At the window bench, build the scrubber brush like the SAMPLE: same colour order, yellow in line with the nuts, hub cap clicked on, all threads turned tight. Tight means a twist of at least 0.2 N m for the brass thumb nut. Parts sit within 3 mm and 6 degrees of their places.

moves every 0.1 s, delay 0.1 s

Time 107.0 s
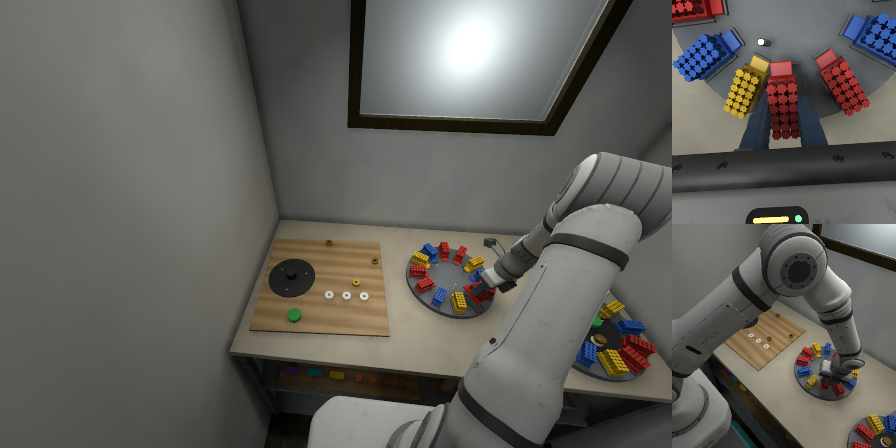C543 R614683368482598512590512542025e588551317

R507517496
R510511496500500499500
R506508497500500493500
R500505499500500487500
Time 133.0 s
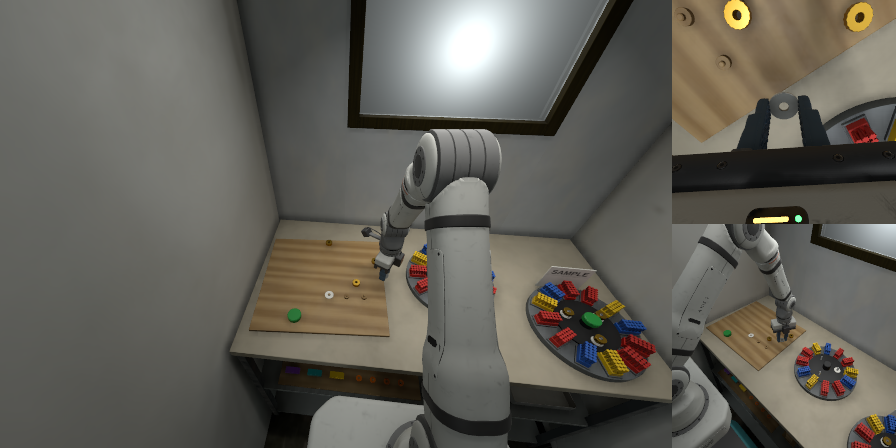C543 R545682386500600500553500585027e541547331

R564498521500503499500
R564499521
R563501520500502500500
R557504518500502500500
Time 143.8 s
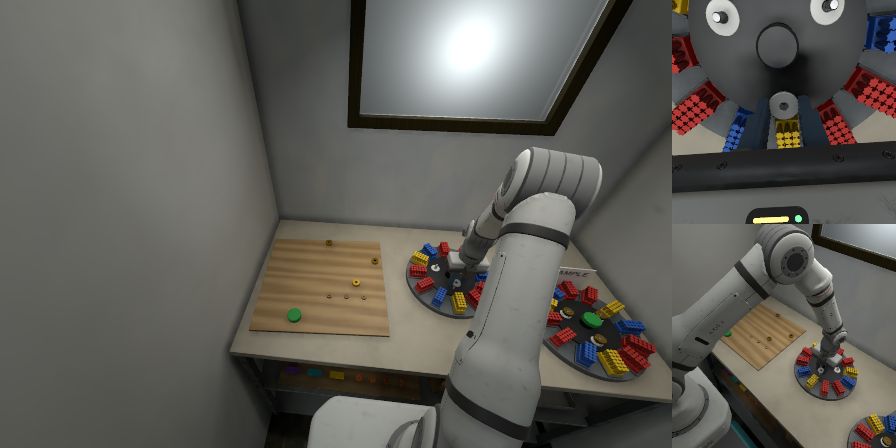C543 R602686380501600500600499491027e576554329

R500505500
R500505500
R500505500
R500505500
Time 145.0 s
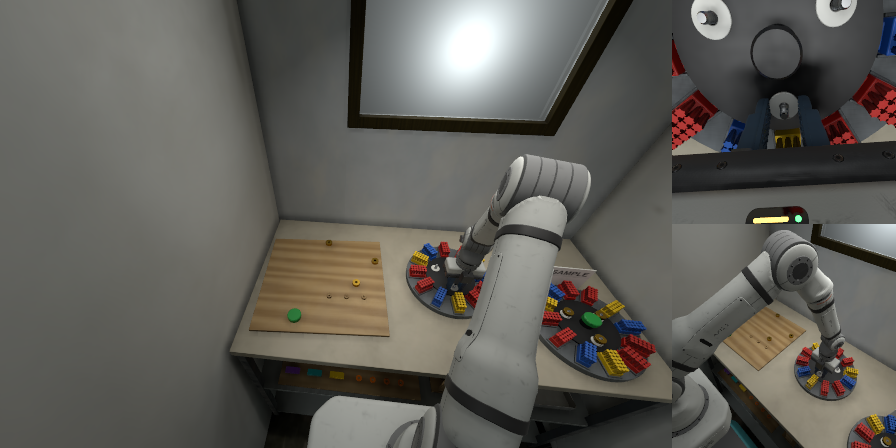C543 R602693380501600500600499491027e577559332

hold
hold
hold
R500500500500500500510
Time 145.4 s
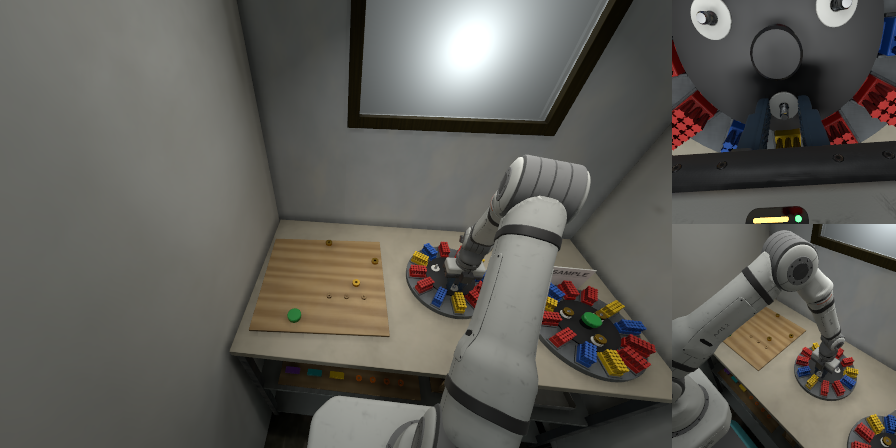C543 R602693380501600500600499491027e578559332

hold
hold
hold
hold
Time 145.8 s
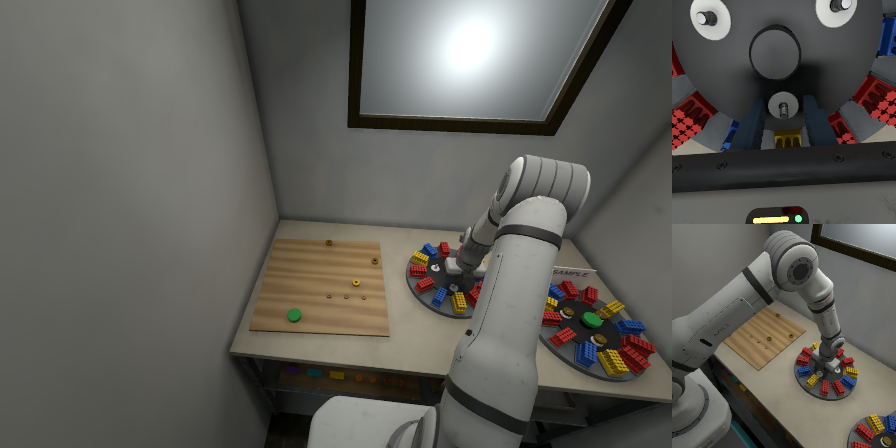C543 R602693380501600500600499491037e578559332

hold
R500496499
R500488499
R499481500
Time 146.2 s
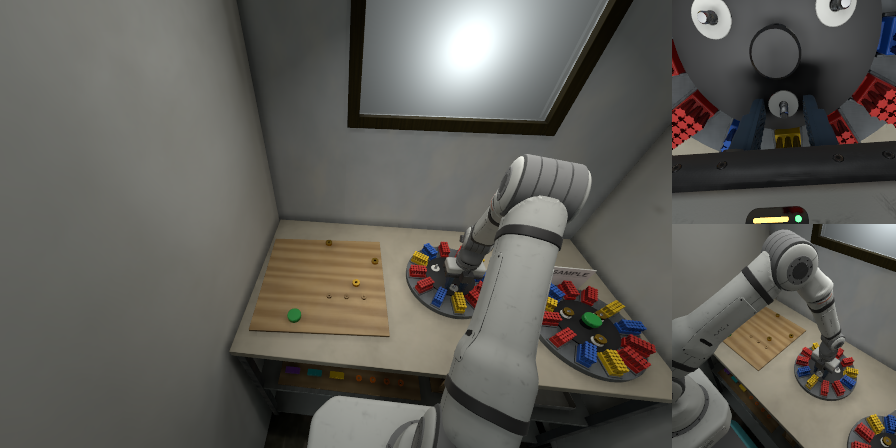C543 R602692379500600500600500491037e577558332

R498478501
R491481504500499500500
R481485510500498500500
R468490516500496500500
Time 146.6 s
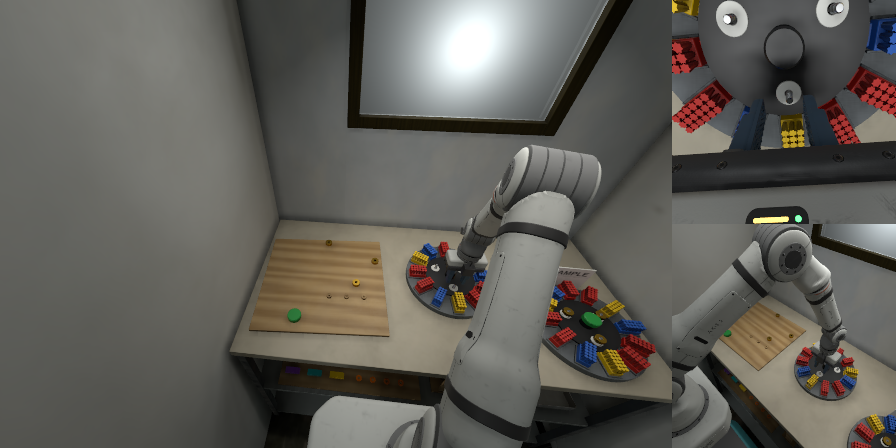C543 R599684381501600500600499491037e575553329

R457492522500493500500
R449494525500491501500
R446496527500490501500
R445499528500489500500
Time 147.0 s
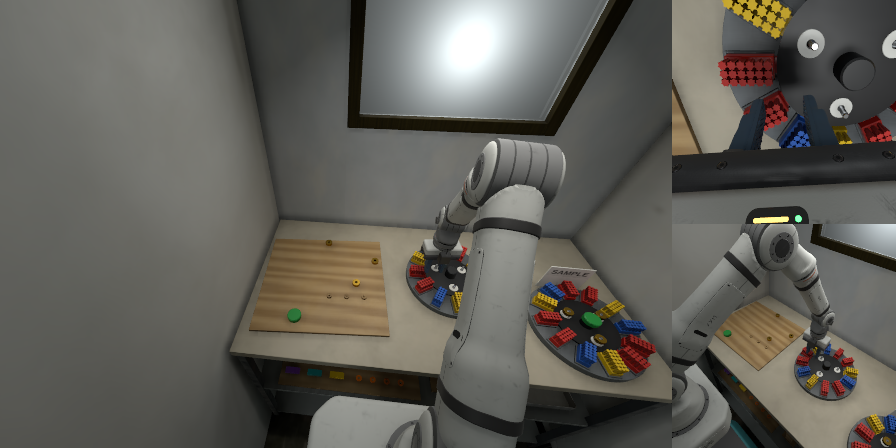C543 R581681390500600500600500502037e564552331

R444501528500489500500
R444502528500489501500
R445504527500489501500
R449507525500491500500
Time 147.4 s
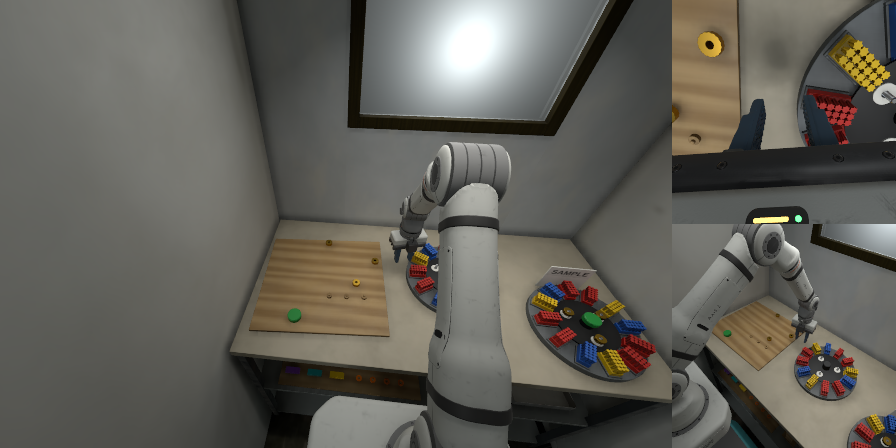C543 R557681402500600500598500518037e551555337

R455509522500493500500
R466510517501495501500
R479511511
R489509505
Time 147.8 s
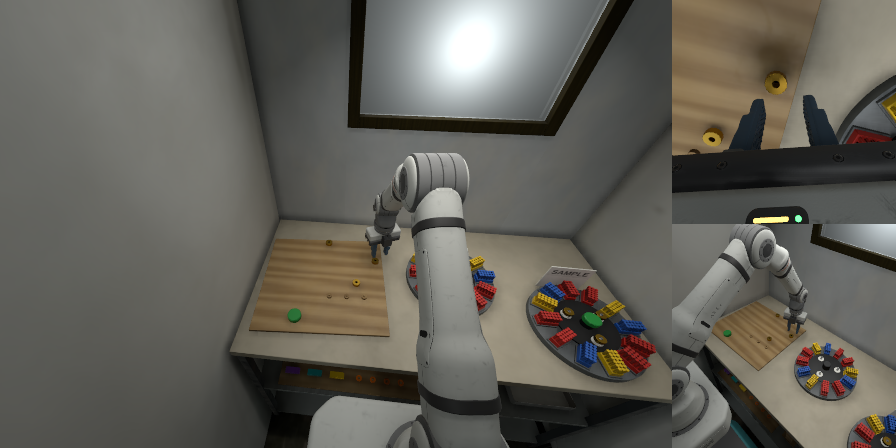C543 R539685411500600500596500528037e541562343

R496504502500500500500
R499501500
hold
hold
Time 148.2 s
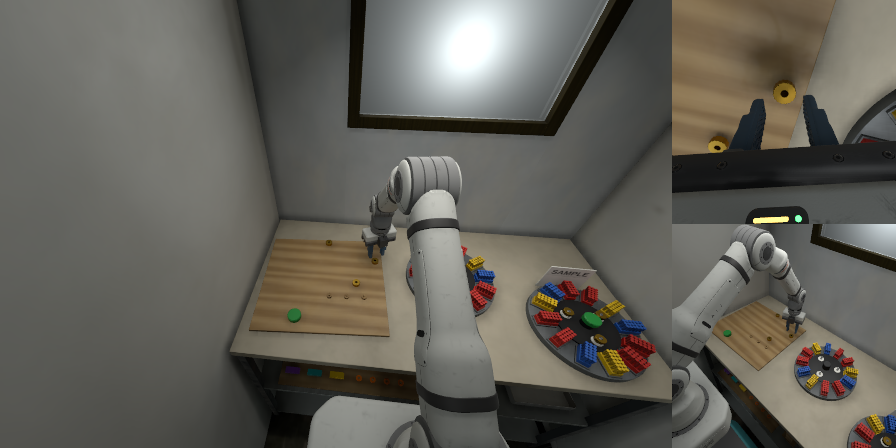C543 R538687412500600500596500528037e539565344

R501508500
R501516499
R501520499
R500518500
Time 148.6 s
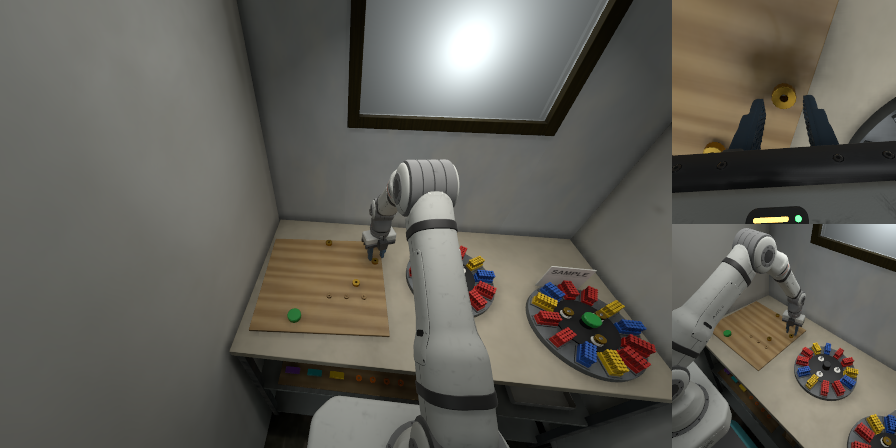C543 R538692412500600500596500528037e539567346

R500513500
R500507500
R500503500
R500502500500500500483
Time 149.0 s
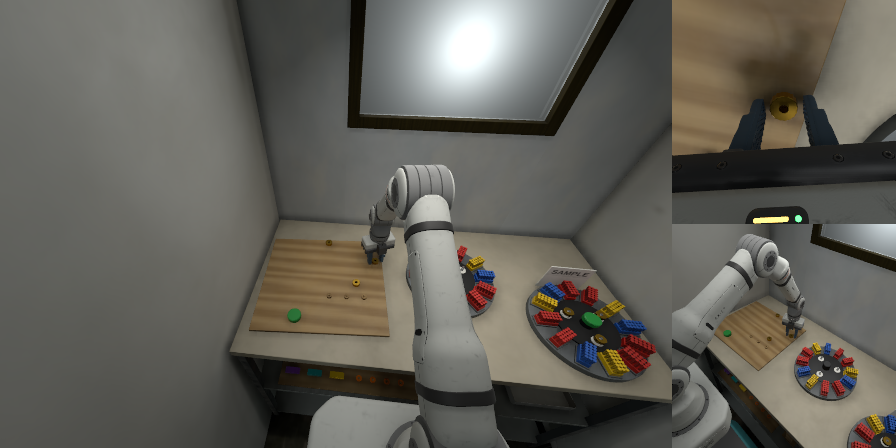C543 R538697412500600500596500528037e539570348

R500501500
R500501499
hold
hold
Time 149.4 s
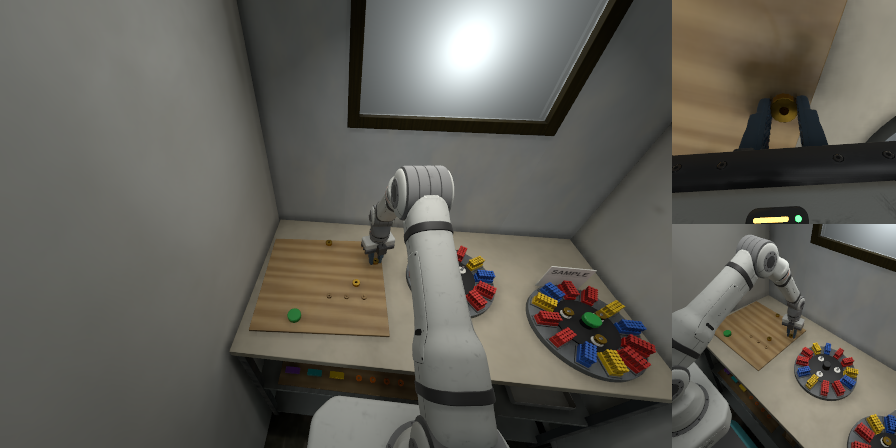C543 R538697412500600500596500528025e539571348

R500500500
R500500500500500500493
R500500500500500500504
hold
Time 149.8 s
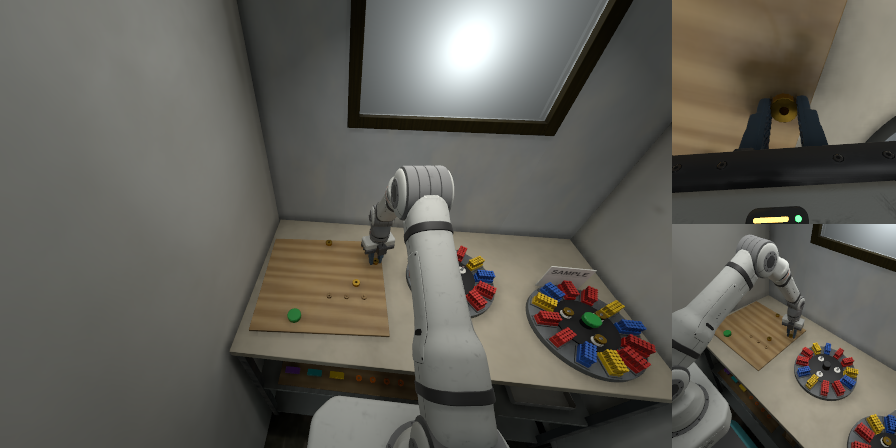C543 R538697412500600500596500528025e539571348

hold
R500492500
R502483500500499500500
R511477498500494500500
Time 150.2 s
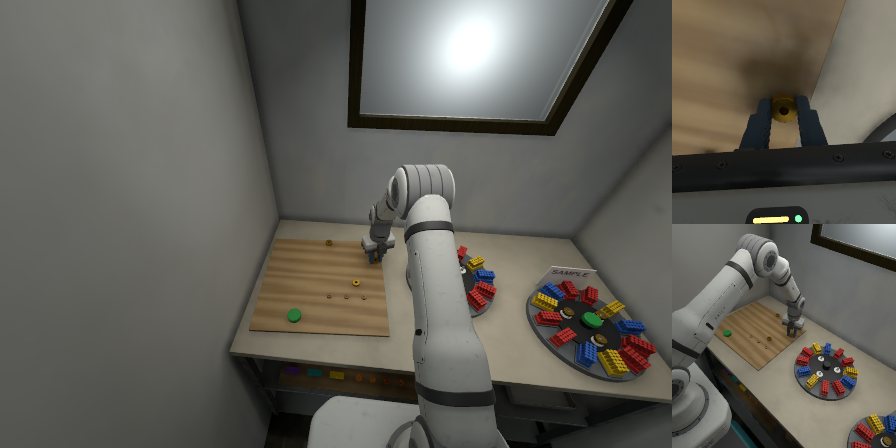C543 R538695412500600500596500528025e539570347

R523477496500488500500
R536479494500480500500
R544482492500472500500
R545487492500467500500
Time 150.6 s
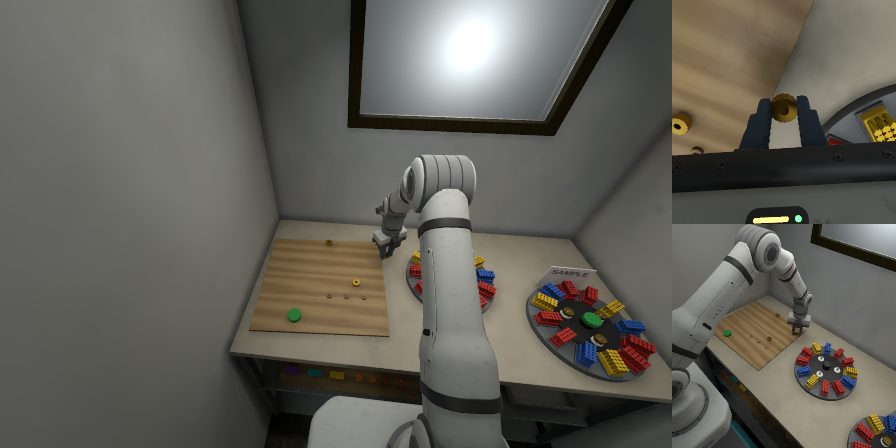C543 R549686410500600500587500549025e544563344

R542491493500465500500
R539493494500465500500
R537494494500465499500
R536495494500465499500
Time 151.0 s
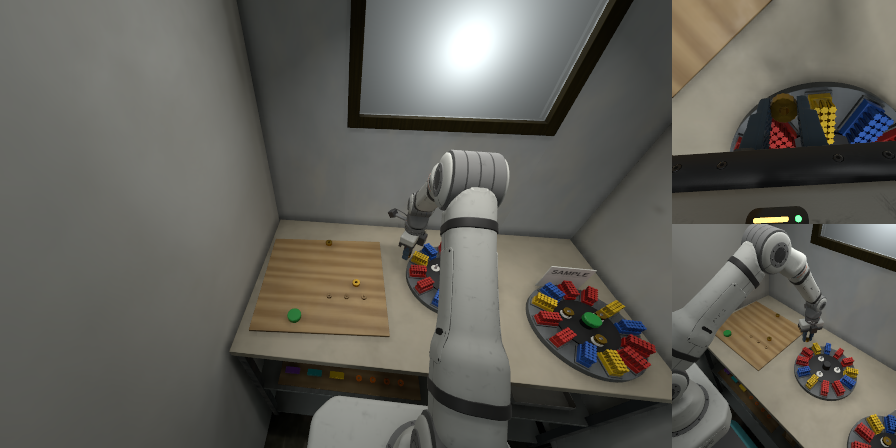C543 R567682407499600500552500585025e554560340

R535496494500465500500
R535496494500465500500
R536497494500465499500
R537498493500465499500
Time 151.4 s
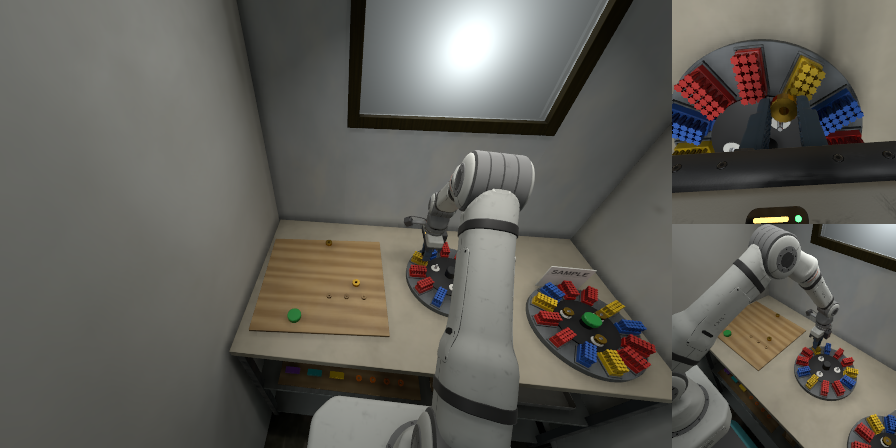C543 R582680404500600500503500600025e562560338

R538499493500465500500
R540500493500465500500
R542501493500465500500
R542503493500468500500
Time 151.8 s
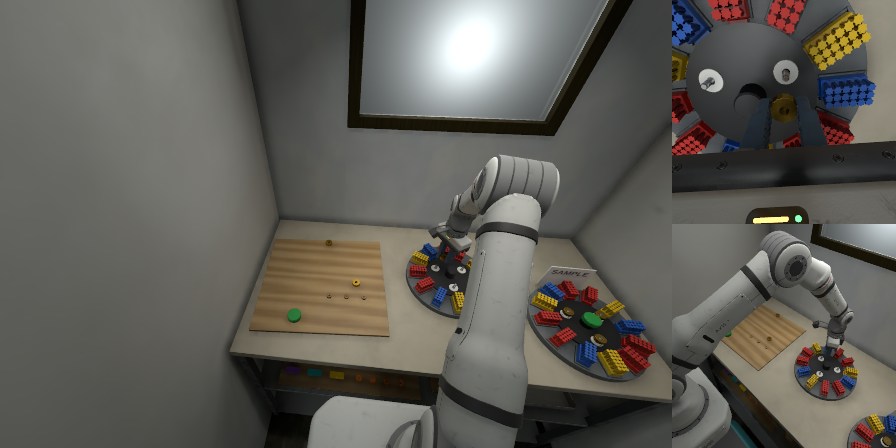C543 R599680401500600500453500589025e571561336

R540504494500473499500
R531507495500481499500
R520508496500489500500
R510506498
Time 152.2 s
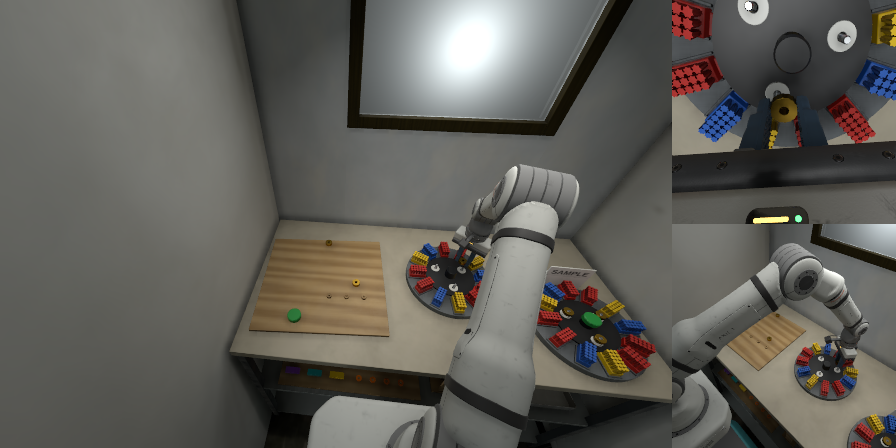C543 R614683399501600500426500567025e580565335

R503502499
hold
hold
hold
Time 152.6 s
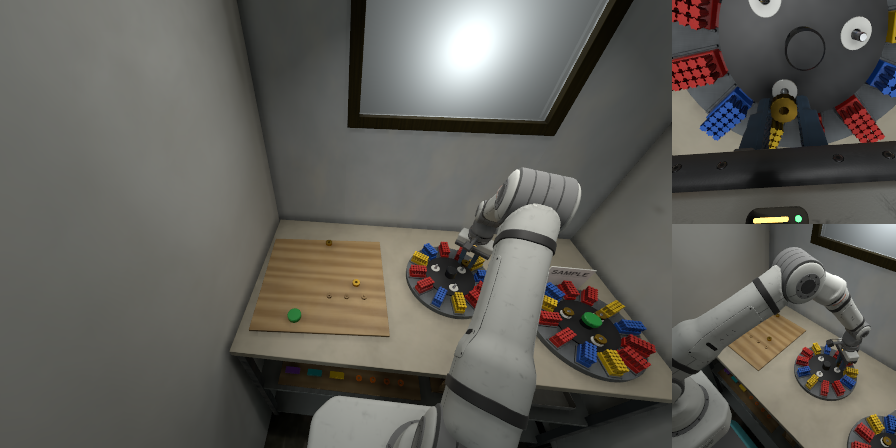C543 R616684399500600500425500566025e582566335

R500502500
R499504499501499500500
R499505499
R500505499500500500500
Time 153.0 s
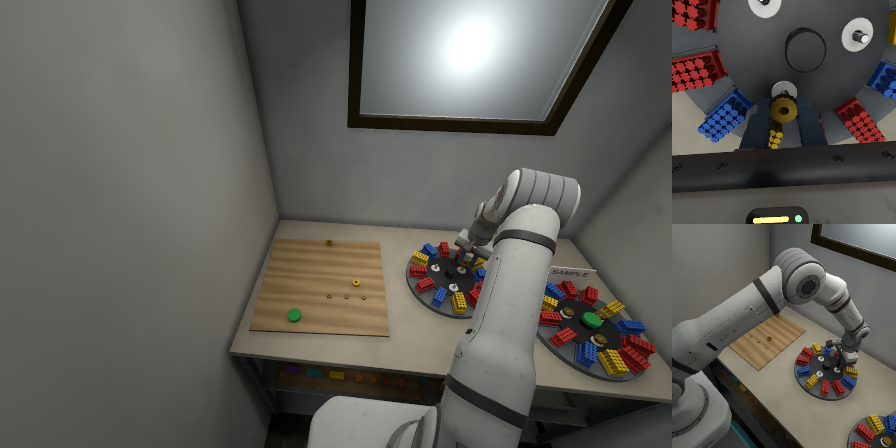C543 R615685398500600501424500565025e582567336

R500505500
R500506500
R500508500
R500500500
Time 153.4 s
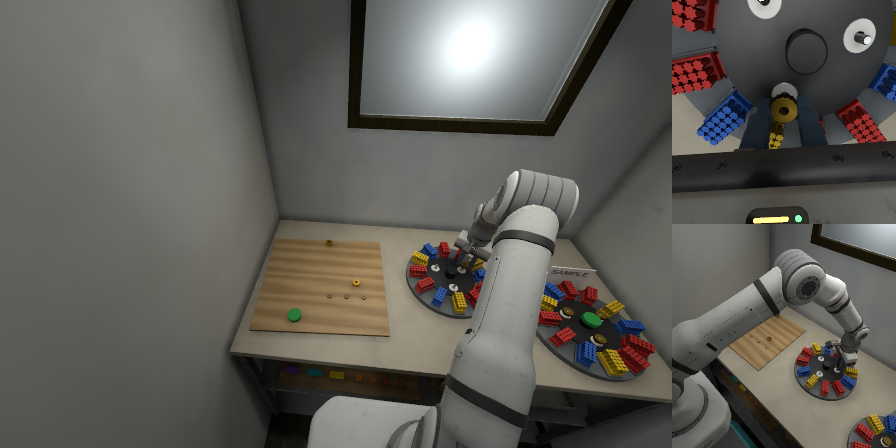C543 R616686399501600501424500566025e582567337

hold
hold
hold
hold
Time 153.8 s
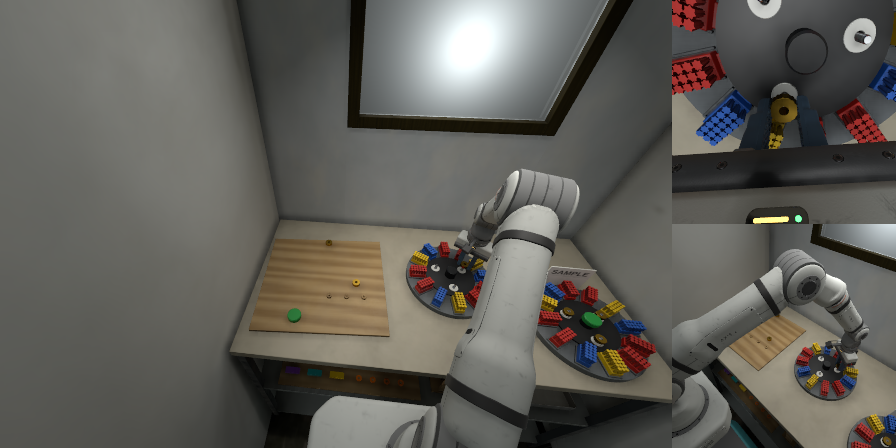C543 R615686398500600500424500566025e582567336

hold
R500500500
R500501500
R500503500
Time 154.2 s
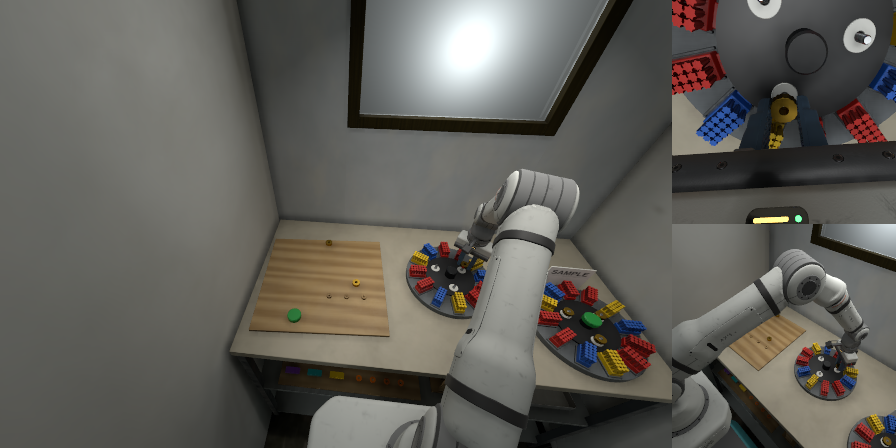C543 R615686398500600500424500566025e582567336

R500504499
R500503499
R500501499
R499502499
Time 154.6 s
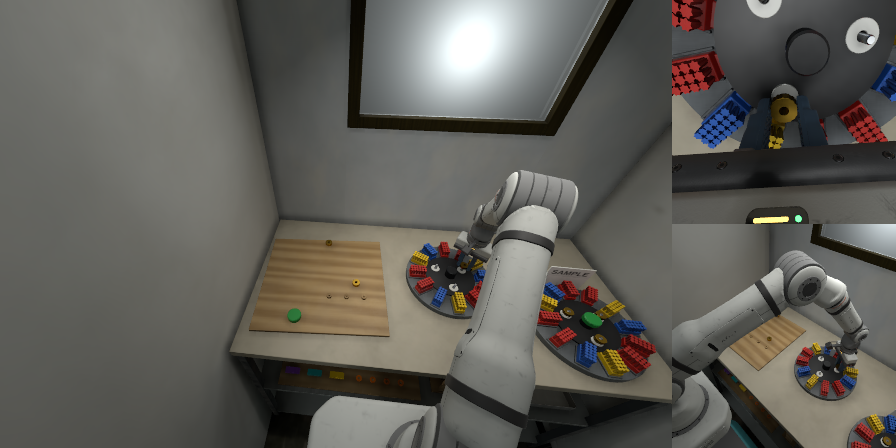C543 R616688398500600500424500566025e582568336

R499503499
R499503499
R499502499
hold
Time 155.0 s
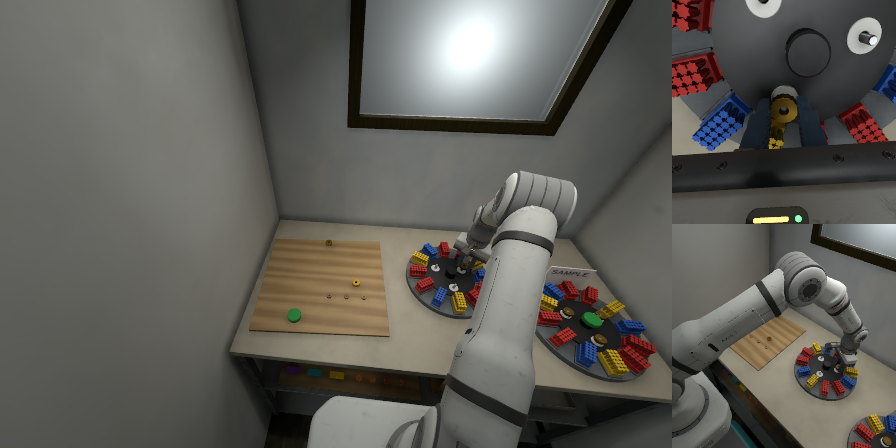C543 R615689398501600501424500566025e582569337

R499502499
hold
R499502499
hold
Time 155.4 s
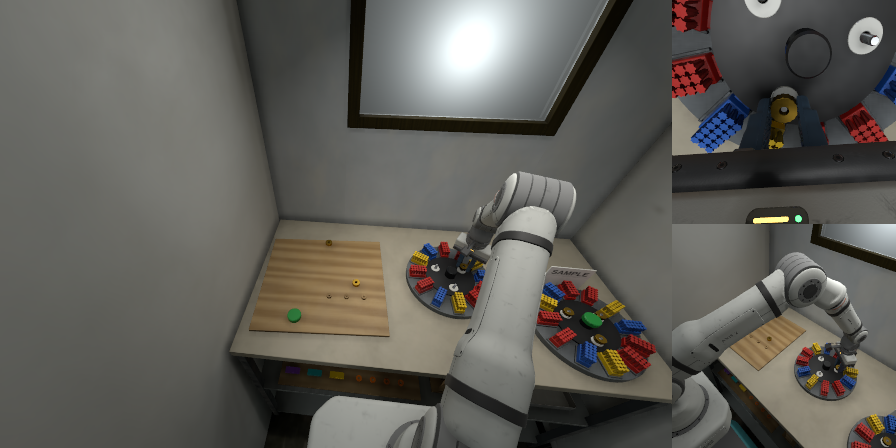C543 R615689398501600501424500566025e582569337

R499502499
R499502499
R499504499
hold
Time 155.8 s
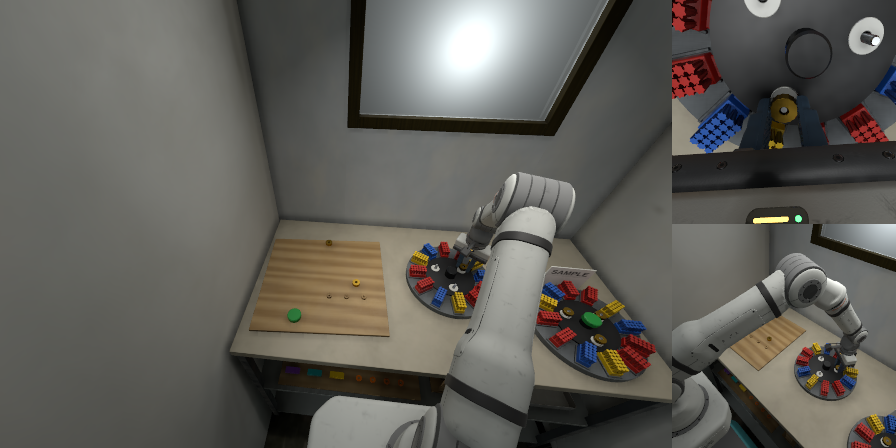C543 R616690399501600501424500566025e582569337

hold
hold
R499503499
hold
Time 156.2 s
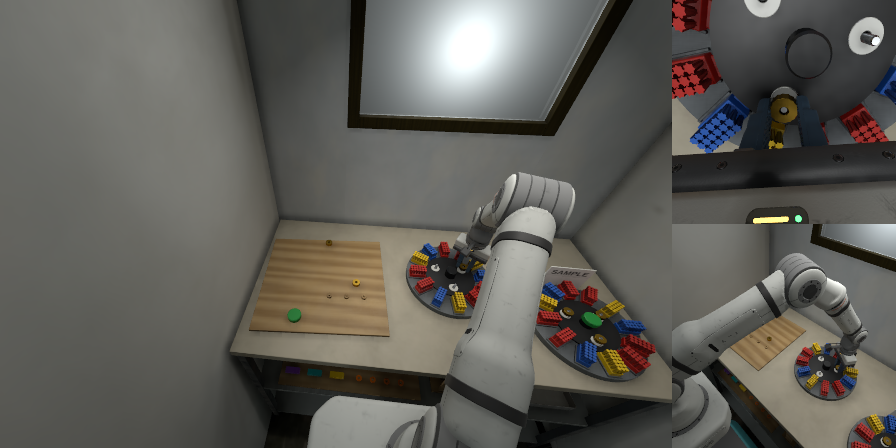C543 R616690399501600501424500566025e582570337

R499504500
hold
R500503499
hold
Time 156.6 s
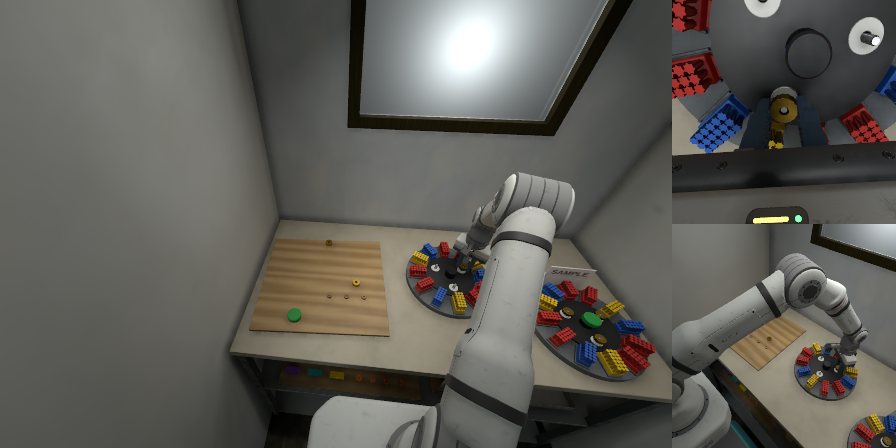C543 R616690399501600501424500566025e582570337

R500503498
R499504498
hold
R498503498
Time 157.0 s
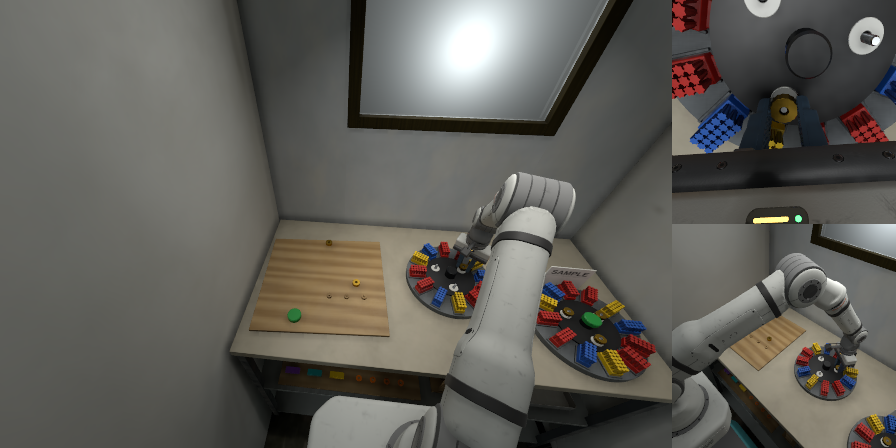C543 R616690399501600501424500566025e582569337

hold
R497504498
R497504499
hold
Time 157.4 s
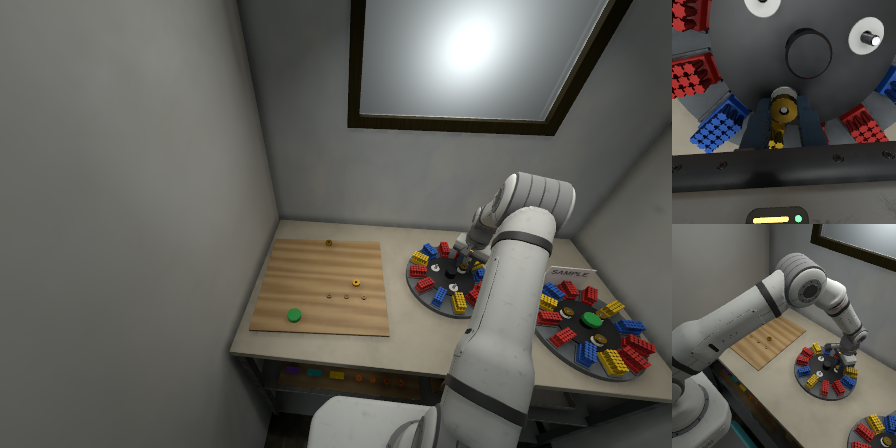C543 R615690399501600501425500566025e582569337

R497503500
R497504501
R498504501
hold
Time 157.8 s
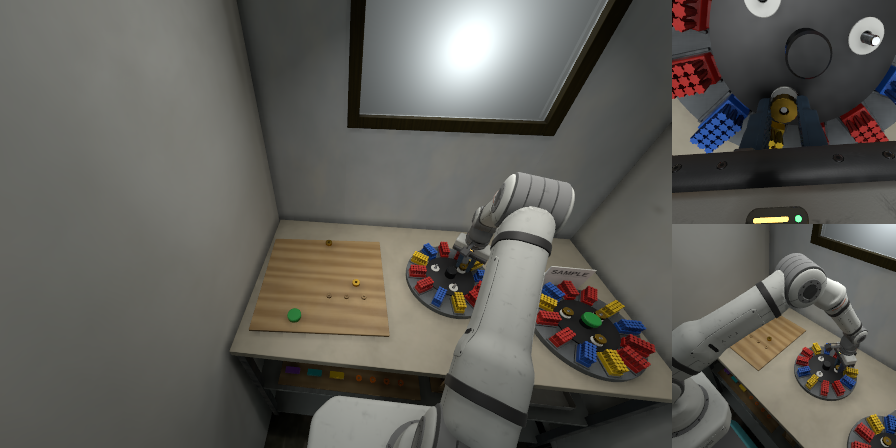C543 R615690399501600501425500566025e582569338

R499503502
hold
R500503501
R501503501
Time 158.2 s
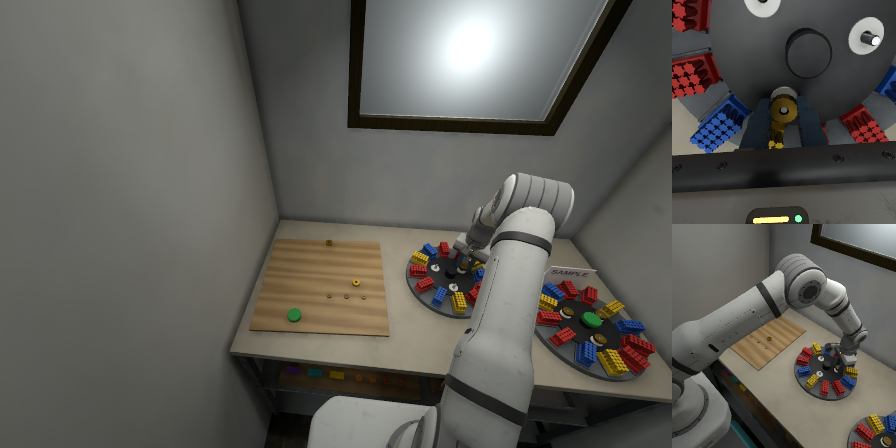C543 R616690399501600500425500566025e582570338

hold
R502504500
R502503499
hold
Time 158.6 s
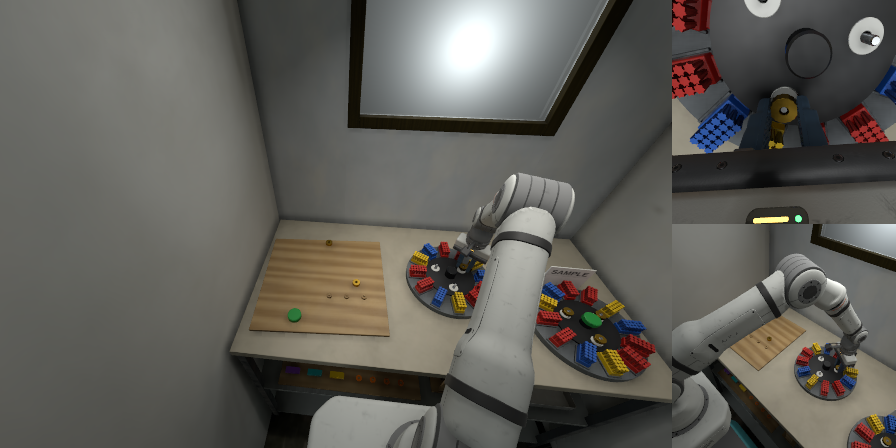C543 R616690399500600500424500566025e583570337

R502503498
R502504497
R502503496
R501503496
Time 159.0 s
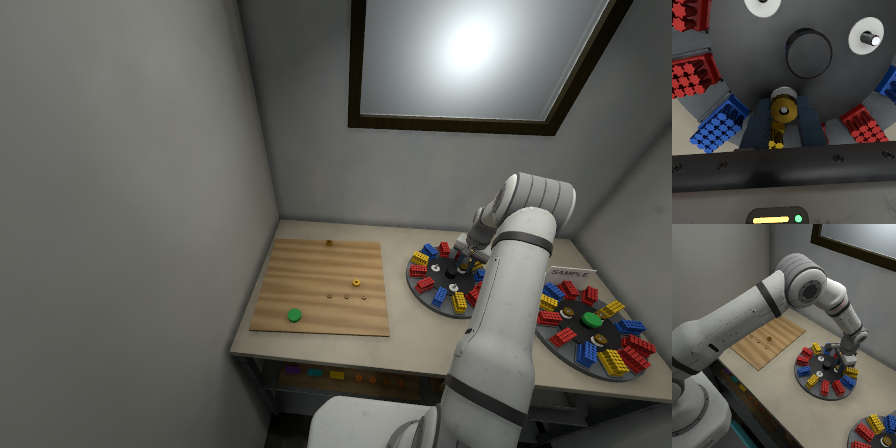C543 R616690399500600501424500566025e583570337

R500504496
R499504495
hold
R498503495
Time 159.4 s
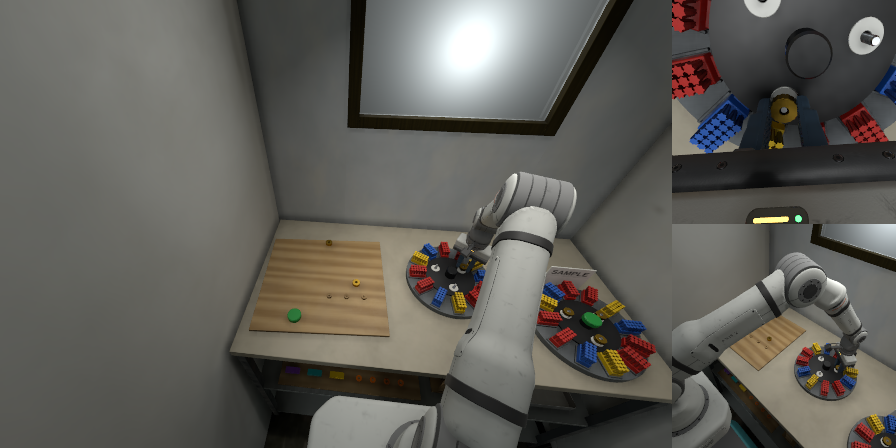C543 R616690398501600502425500566025e583569337

R497504496
R498504497
R498504499
R499503500
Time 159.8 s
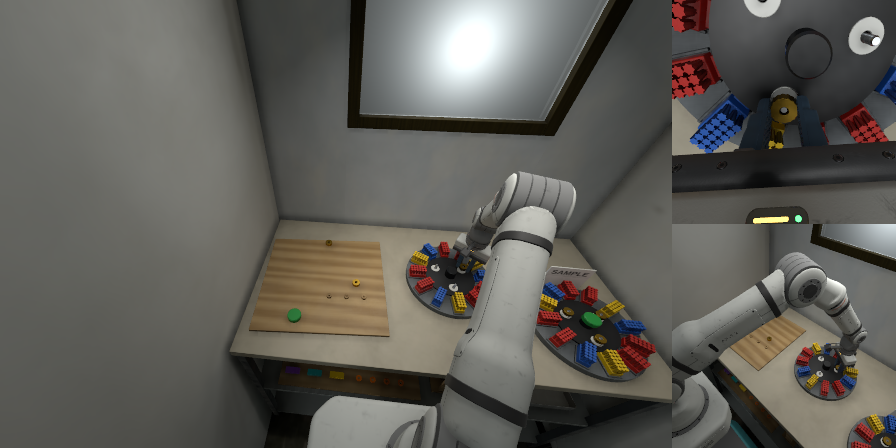C543 R616690399501600501424500566025e582569337

R500504501
R500504502
R501503502
hold
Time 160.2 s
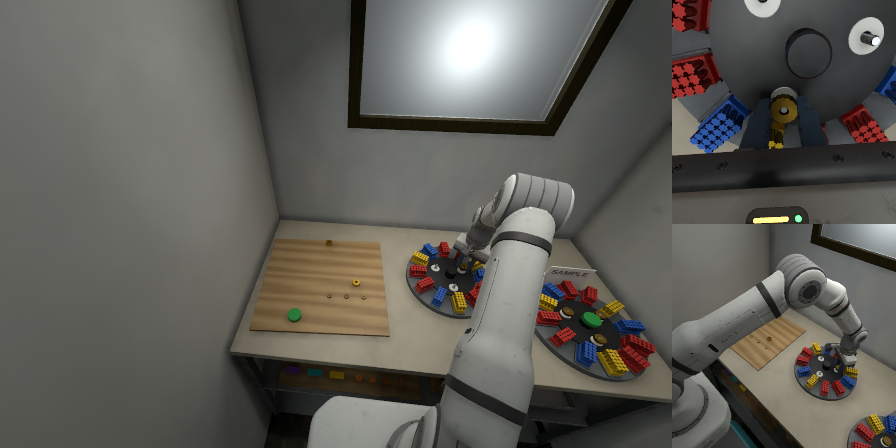C543 R616690399500600500425500566025e583570338

R501503501
R500503502
R500503503
R501503504
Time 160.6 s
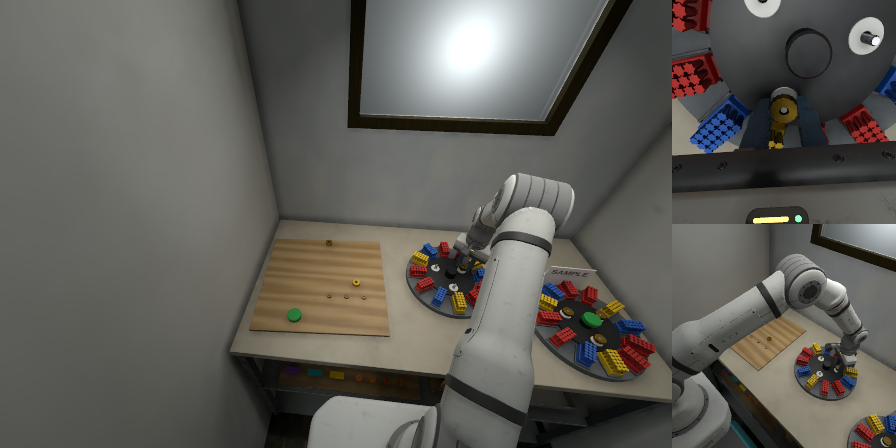C543 R616690399500600500425500566025e583570338

hold
R501503506
R501503507
R500501501500500500500
